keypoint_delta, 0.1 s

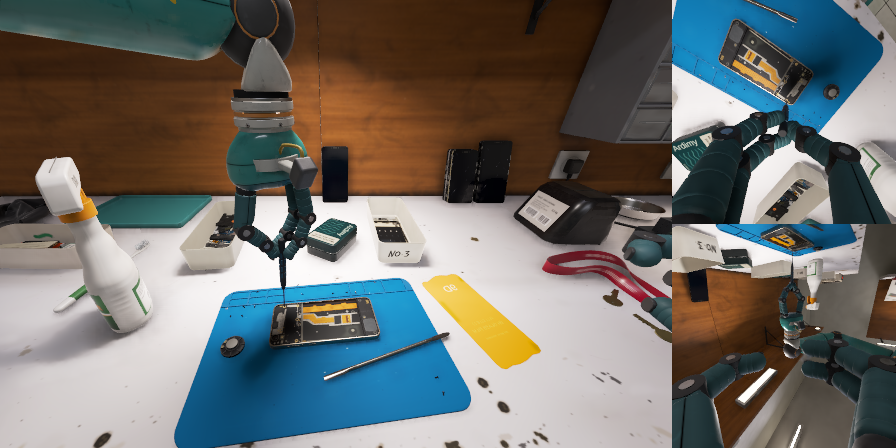R 220 115 142, -87 0 49, -49 1 -87, 33, tips 0 -26 130, 12 25 131, -12 24 131. L -75 183 276, -1 100 0, -81 -1 -58, 0, tips 0 9 145, 12 -7 147, -12 2 144. Base. Head -1 29. Camera 1047, 0 48 88, 100 0 0

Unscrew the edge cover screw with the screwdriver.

R500500500502500505497500497t500500500i500500500m500500500 L500501500501500499499500501t500489495i500518491m500504498 B500500500 E500499
